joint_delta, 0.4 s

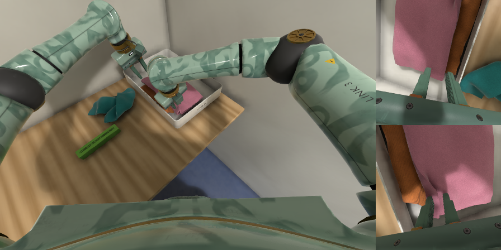R joints 98 0 -106 81 101 -92 70, 525 37 42, 27 -10 -96, 64 -72 25, 19. L joints 86 26 -69 63 109 -101 -74, 651 176 101, 12 -21 -97, -64 73 -24, 30. Torso joints 266. Base. Camera 163 -2 484, 50 -2 -87, -3 -100 0

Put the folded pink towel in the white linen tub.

R497503499498494503496494 B500500500
